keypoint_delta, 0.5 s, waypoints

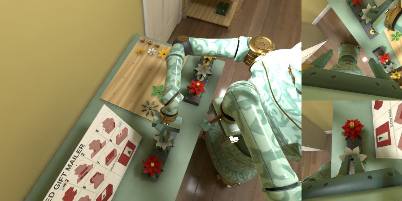R 25 805 222, -13 87 -48, -97 0 25, 14. L 203 624 210, 0 100 0, -24 0 97, 110. Base. Camera 1696, -3 89 45, 100 4 0

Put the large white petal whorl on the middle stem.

R500522501495500501504500498 L500500500 B500500500
